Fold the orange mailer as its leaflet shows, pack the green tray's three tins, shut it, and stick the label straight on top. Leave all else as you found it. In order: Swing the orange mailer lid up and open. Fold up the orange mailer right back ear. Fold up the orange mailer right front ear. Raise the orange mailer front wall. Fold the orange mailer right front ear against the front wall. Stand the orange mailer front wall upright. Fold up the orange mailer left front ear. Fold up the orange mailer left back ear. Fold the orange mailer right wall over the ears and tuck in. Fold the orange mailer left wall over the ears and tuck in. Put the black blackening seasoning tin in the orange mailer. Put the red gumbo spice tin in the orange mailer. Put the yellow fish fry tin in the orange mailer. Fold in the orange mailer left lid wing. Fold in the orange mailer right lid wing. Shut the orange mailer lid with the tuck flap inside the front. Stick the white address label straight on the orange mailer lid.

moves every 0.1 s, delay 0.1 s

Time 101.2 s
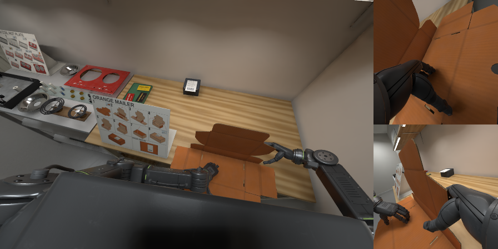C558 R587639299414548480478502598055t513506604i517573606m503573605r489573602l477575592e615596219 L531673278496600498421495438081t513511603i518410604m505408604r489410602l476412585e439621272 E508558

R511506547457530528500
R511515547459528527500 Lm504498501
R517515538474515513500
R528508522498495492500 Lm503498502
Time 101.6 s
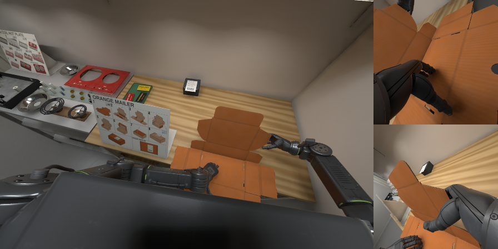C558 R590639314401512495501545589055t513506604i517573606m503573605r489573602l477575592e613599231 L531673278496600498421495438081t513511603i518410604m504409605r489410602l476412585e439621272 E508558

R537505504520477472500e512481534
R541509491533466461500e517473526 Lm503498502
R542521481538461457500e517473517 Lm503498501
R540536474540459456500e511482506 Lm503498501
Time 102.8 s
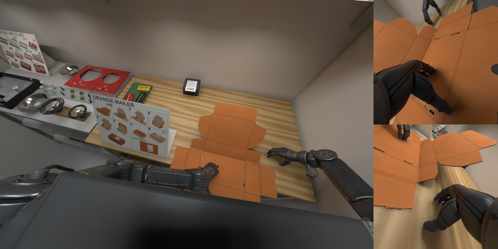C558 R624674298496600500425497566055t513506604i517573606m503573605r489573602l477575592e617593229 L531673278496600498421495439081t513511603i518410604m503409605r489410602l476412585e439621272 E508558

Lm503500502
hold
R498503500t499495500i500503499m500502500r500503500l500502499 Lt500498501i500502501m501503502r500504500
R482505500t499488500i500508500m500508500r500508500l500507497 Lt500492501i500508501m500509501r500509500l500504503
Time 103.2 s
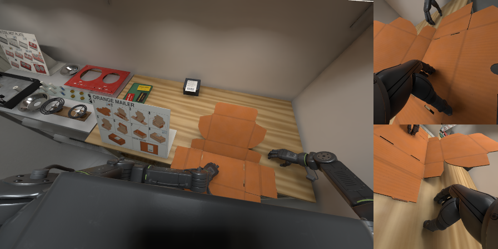C558 R625674298499600501423499564053t514507604i517573606m503573605r489573602l477575592e618592229 L531673278496600498421496439081t513511603i518410604m503409605r489410602l476412585e439621272 E508558

R467507498500501501500t499481498i500512500m500513500r500512500l500511495 Lt500489501i500511501m500513500r500513500l500507504
R464503493t500476494i500516497m500516498r500516499l500513494 Lt500488501i500511500m500511501r500513500
R469496485t502475489i501518492m501521496r500517495l500512492 Li500512500m501508501r500506500l501505502
R474485475t500483490i501519489m502529489r500516492l500513491 Lt500496499i501508501m501511502r500504500l501508503
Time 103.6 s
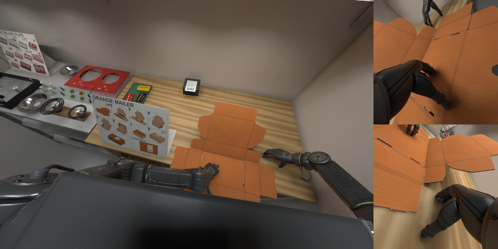C558 R615675296499600502423498564080t512481599i517590604m503590603r489592601l477589585e618591224 L531673278496600497421495439068t513497606i517419604m502412603r490426602l476419589e438621272 E508558

R474473466t499489491i500521486m501522487r500517488l498513489 Lt500496498i501509501m501516502r500502500
R466471461500500501500t500494493i500514488l497513487 Lt500499499i501509501
R457477463t501497496i501511489m500504496r500509494 Li500504501m501504502r500500501
R449486471500500502500i501507490m500500499r500504497l499505494 Lt500488500i500511501m501507502r500501500l500501500
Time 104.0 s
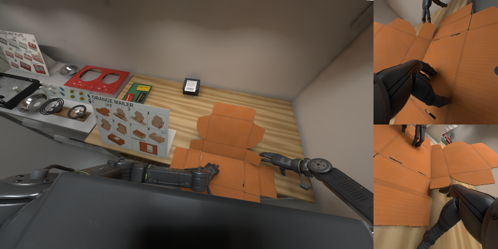C558 R607668287500600502424499565080t512469590i517607593m504612591r489608590l475602574e623577214 L531673278496600497421495439062t513494604i517423605m502417604r490427602l477425592e438621272 E508558

R444494480500502502500i501505492 Lt502470495i500520499m501512501
R444502493500505502500 Lt504456485i500530496m501518500
R447507503500507502500i501502498 Lt504464485i500529495m501520499
R455510514501507502500i501501500 Lt498526504i500496500m501504501
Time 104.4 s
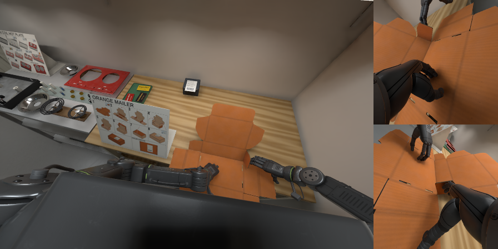C558 R591667281499600502426498567080t513469589i517612585m504611591r489611588l474606569e624574215 L531674278496600496421494439012t515459597i517440604m503428604r490428602l477426592e438621273 E508558

R465511520501507501500i501500502 Lt497538511i500482503
R476511520501506500500i501499503 Lt497535508i500482503m501497504
R485510516500505500500i500498503 Li500483502m501497504
R492508510i500498503 Li500482501
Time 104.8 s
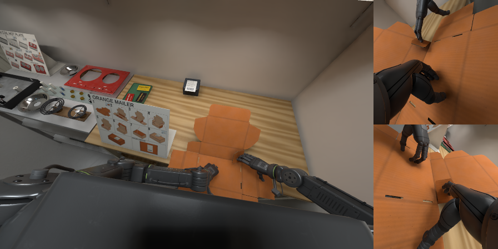C558 R581670287498600502431497573080t513469589i518612587m504610591r489611588l474606569e621584216 L531673278495600496421494439043t513490605i517439605m503429604r490428602l477426592e439621273 E508558

R496505506500502500500i499498502m500501500 Li500482500
Li501483499m501498502
Li501485499m501497502
Li501486499
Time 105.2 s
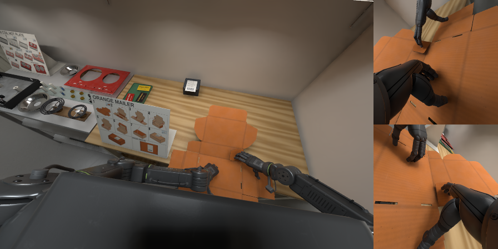C558 R579672289498600502433497574080t513469589i518610589m504611591r489611588l474606569e620586216 L531673278495600496421494439051t512493604i518428605m503430605r490428602l477426592e439621273 E508558

R502499499500499500500
R510491492500496500500m499501499 Li500495499m501496502
R522483483500493500500 Li500499500
R545481480499490499500e518458497 Li500502501m501494503
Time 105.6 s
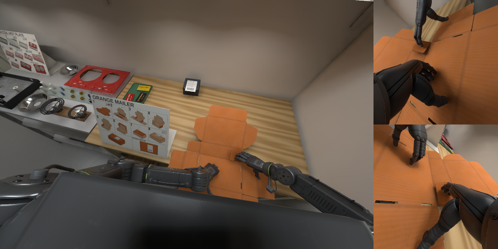C558 R581670287498600503431496573080t513469589i517610589m503612590r489611588l474606569e622581216 L531673278495600496421494439056t512493604i518419604m503431604r490428602l477426592e439621273 E508558

R562483479500489500500m500499500e513462491 Li500504501
R556486471500493501500e508466485 Li499506501m501493503
R538489460501498502500e503469475 Li499507501
R519493448501503503500e492482456 Li499509500m501492502
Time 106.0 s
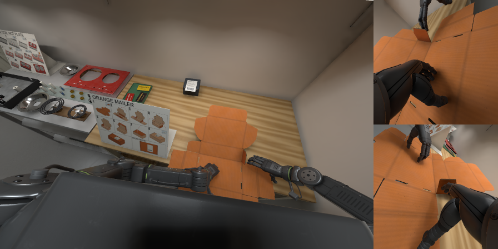C558 R597665279497600502425496566080t513469589i517610589m503611590r489611588l474606569e625570211 L531673278495600496421494439055t512493604i518420605m503431605r490428602l477426592e439621273 E508558

R505503433500510504500e472502429 Li499510500m501490502
R497513421500516505500e447521408 L497506498i499511500
R492521411499521506500e423531401 L497498500498502502500i499512501m501489503
R486525409499522506500e405534409 L499489504498507502500i500511500m501488502
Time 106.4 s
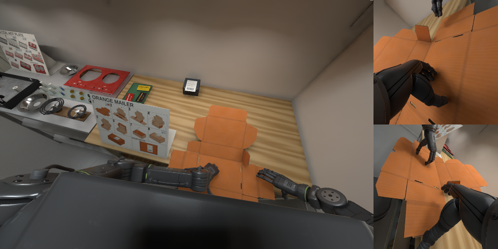C558 R599666258492600504433492574080t513469589i517610589m503611590r489611588l474606569e612574186 L531673278495600496421494439052t512493604i517425605m503431605r490428602l477426592e439621273 E508558

R474527413499520506500e398531426 L503486512497517501500i500507500m501489502
R462529422500517506500e400526446 L508487520497528499500i500498500m500497500
R445530435e409521463 L510491525497536498500i500495501m499506499
R434533450501506503500e420518478 L510495528497538498500m499507498
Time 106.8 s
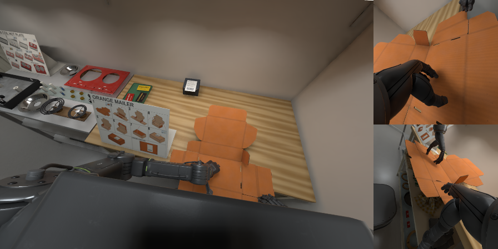C558 R591675232486599507451487586080t513469589i517610589m503611590r489611588l474606569e581583166 L532670282493600495410492457054t512493604i517432605m504421607r490428602l477426592e439615284 E508558

R432541468502502502500 L510500529497533498500m499506498
R438548486503501502500 L509505528498525498500
R452546506503500503500 L507511522498515498500m500501500
R465537522504500503500e487533520 L504516516
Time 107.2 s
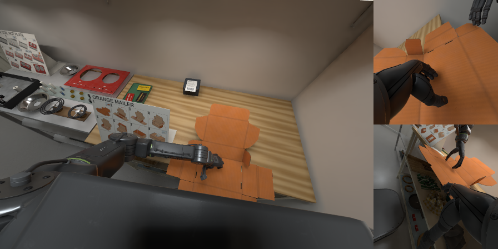C558 R571688222484598510454484587080t513469589i517610589m503611590r489612587l474606569e563592165 L536670290493600495401493491052t512493604i517429606m503429605r490429602l477426592e444607296 E508558

R477526533504499503500e499528520 L501519509
R485517536503499502500r501498502e504523518 L500519505500501500500m500498501
R492509528m500501500e504515513 L499513502
Re503507507 Li500497500
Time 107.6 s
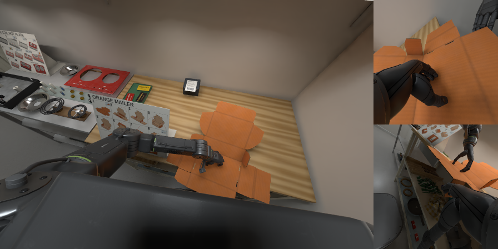C558 R563697232481597514454478586080t513469589i518610590m503609591r489611588l474606569e563600172 L537673293495600494400495495049t512493604i518431605m504431604r490428602l477426592e445607297 E508558

Rm500502500 Lm500495502
Rr500501499 Li500496500
R502499504500501500500i497502499m501503499 Lm500494502
R502499503i496502499 Li500495500
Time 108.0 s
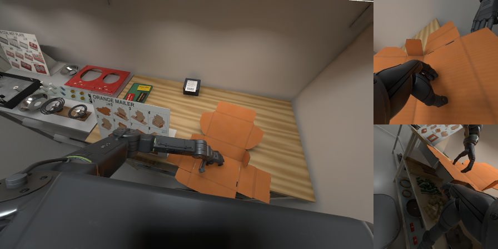C558 R563698234480597515454478586080t513469589i520609590m503610592r490611588l474606569e563601173 L537673294497600495400497495049t512493604i518431605m504431604r490428602l477426592e445607297 E508558

Rm501502498 Lm500493502
Ri495502498m501502498 Li500494500m499492502
R505500497i495503498 Lm499492503
R512500488i494503497 Li500494501m499492503
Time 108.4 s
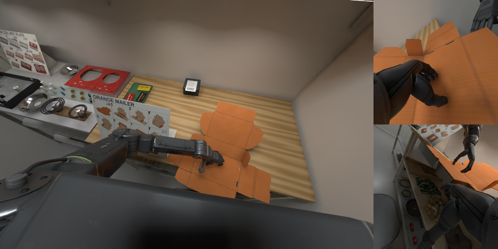C558 R563698234481597515454477586080t513469589i520609591m502610591r490611587l474606569e563601173 L537674294497600495400497495050t512493604i518430605m504431604r490428602l477426592e445607297 E508558

R514500478m502503498 Lm499491503
R512500471
R505500467m502501499 Li500493500m499490503
R500500465i502499501m501500500
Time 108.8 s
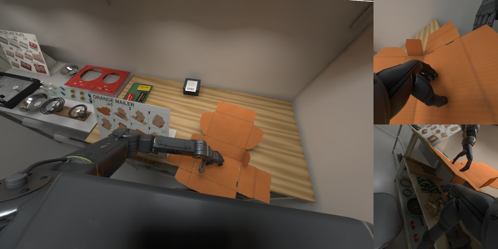C558 R566698225481597515454477586080t513469589i515612588m504613589r490611587l474606569e562599171 L537673294497600495400497495050t512493604i518430605m504430604r490428602l477426592e445607297 E508558

R498499472m500498501 Lm499489503
Ri502498501 Li500493500
R500500493 Li500492500m499489503
Rm499499501 Lm499488503
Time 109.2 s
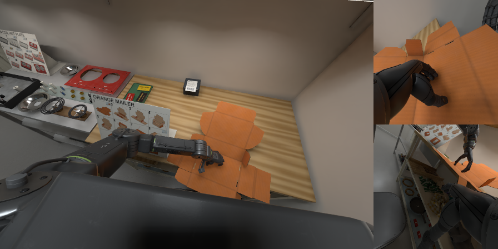C558 R566697218481597515454477586080t513469589i517610589m504611590r490611587l474606569e560597170 L537673294497600495400497495051t512493604i518429605m504430604r490428602l477426592e445607297 E508558

Ri501500500
hold
Li500492500m498487503
R501500502
R502500503
R503501504 Lm498486503
Li500492499
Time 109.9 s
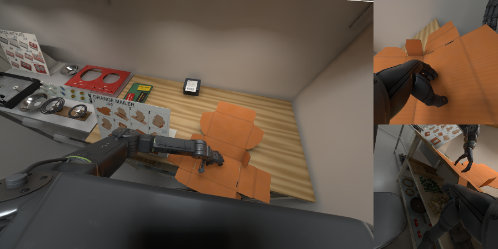C558 R566697218481597515454477586080t513469589i518610589m503610591r490611587l474606569e560597170 L537673294497600495400497496051t512493604i517428606m503430605r490428602l477426592e445607297 E508558

hold
hold
Li500503500
Li500506500
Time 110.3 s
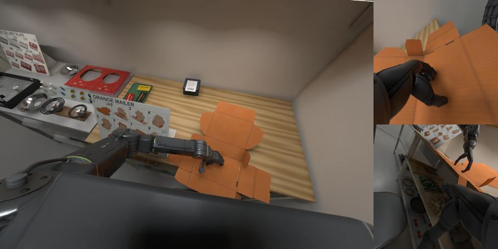C558 R566698218481597515454477586080t513469589i518610589m503610591r490611587l474606569e560597170 L537673294497600496400497495054t512493604i518422605m503431604r490428602l477426592e445607297 E508558

Li500506500m499484503
R488500506500504500500
R468499512500510500500e472496495
R450498518500516499500e454493495 Lm498483503
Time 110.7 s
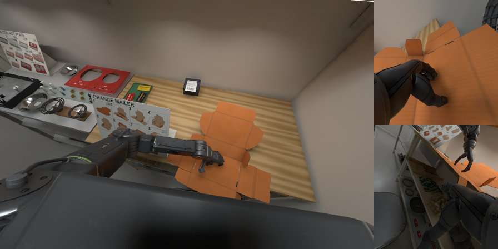C558 R562698219481597516458477588080t513469589i518610589m503610591r490611587l474606569e557597169 L537673294497600496400497495051t512493604i518428605m504431604r490428602l477426592e445607297 E508558

R440497521500519499500e449490495 Li500501501
R443497525500519499500e456492498 Lm498482503
R453498530500517499500e471496500 Li500502501
R469500535500512500500e492502503
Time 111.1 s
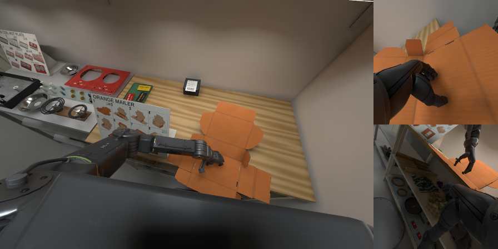C558 R545697227486597519476478595080t513469589i518610589m503610591r490611587l474606569e544594168 L538673294497600496400497495052t512493604i517427606m503430605r490428602l477426592e445607297 E508558

R487502541e510510506
R499498536e520509504 Li500504500m498483502
R504490525500500500500e522502498
R505479512500497500500 Lm498482502
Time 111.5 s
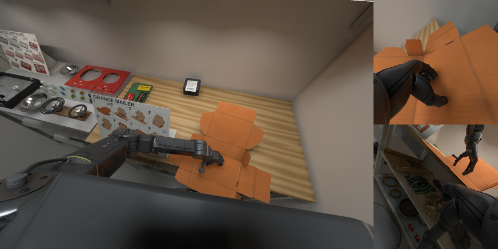C558 R541696237487597520482478596080t513469589i518610589m503610591r490611587l474606569e547597169 L537673294497600495400497495052t512493604i517427606m503430605r490428602l477426592e445607297 E508558

R505468502500494499500
R507460499500491499500 Li501504500
R509455503500489499500m500501499e568469488 Li501505500m498481502
R512454510499487498500
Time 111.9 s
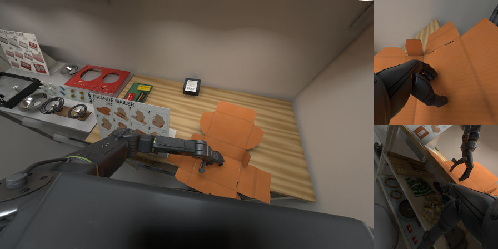C558 R543685238488598518473479594080t513469589i518610589m503609592r490611588l474606569e562589164 L537673294497600495400497495051t512493604i518428605m503430604r490428602l477426592e445607297 E508558

R513455517498487496500m500503498
R515460524498487495500 Li500504500
R518466529498488493500e604484565
R519474533497490493500m500499500l499503496e582488570 Lm499481502
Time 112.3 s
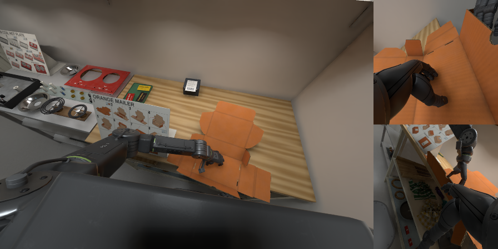C558 R547672243490599514459483590080t513469589i518610589m503611590r490611587l475601574e599582177 L537673294497600496400497495052t512493604i518429605m502429604r490428602l477426592e444607297 E508558

R520481534494492493500m500499500l499504495e566490573 Lm500482502
R519488533493495494500l498505493e549493567 Li499503500
R518494529492496495500l498505493e534495554
R516499525493498496500l498505494e521497539 Lm501483502
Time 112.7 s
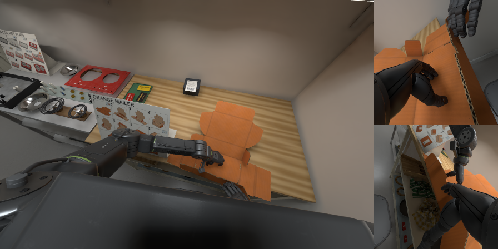C558 R553667252496600507452492587080t513469589i518610589m503610591r492611588l474605569e617580198 L537673294497600496400497495052t512493604i518429605m502428604r490428602l477426592e445607296 E508558

R513502521495498497500l499502498 Lm501484502
R510503517496499498500l500499502
R506503512498500499500
R504502508r496501500 Lm501485503
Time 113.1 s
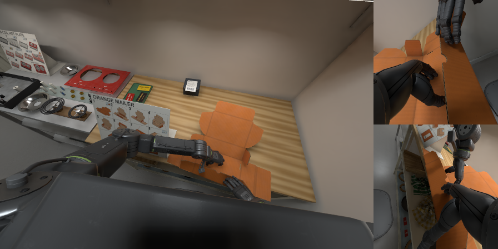C558 R556667257499600502450498587080t513469589i518610589m504610591r493610588l473606569e620580205 L537673294497600496400497495052t512493604i518429605m503428604r490428602l477426592e445607296 E508558

Rr495501500
R499500500501501501500 Li499502500
R496499493503502502500r494501500 Lm502486503
R490500484506503503500r494501499
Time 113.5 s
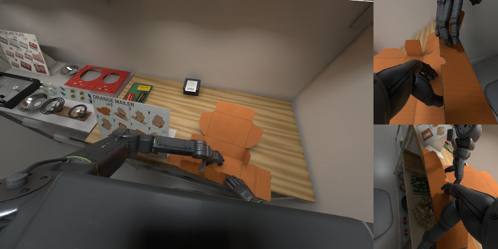C558 R556667256499600503450497587080t513469589i518610589m503610591r492611588l474606569e620579204 L537673294497600496400497495051t512493604i518430605m503428604r490428602l477426592e445607296 E508558

R486503475508503504500r494501499e482503464
R483510468508505506500r495501499e475506458 Li499500500m501486503
R480518462507508507500e468510455
R482524454505508507500r498500500e470509462
